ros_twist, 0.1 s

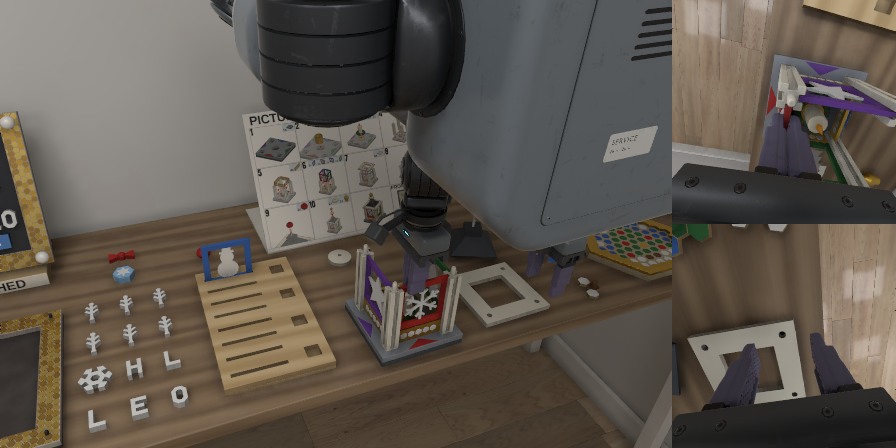R 240 -289 66, 0 0 -100, -100 1 0, 56. L 238 5 150, 1 0 -100, 100 -1 1, 5. Base. Camera -377 420 749, 76 -34 -55, -40 -92 2

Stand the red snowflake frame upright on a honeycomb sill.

right_twist: {linear: {x: 0.000, y: 0.000, z: 0.000}, angular: {x: 0.00, y: 0.00, z: 0.00}}
right_gripper: {position: 0.056}
left_twist: {linear: {x: 0.000, y: 0.000, z: 0.000}, angular: {x: 0.00, y: 0.00, z: 0.00}}
left_gripper: {position: 0.015}
cmd_vel: {linear: {x: 0.000, y: 0.000}, angular: {z: 0.00}}
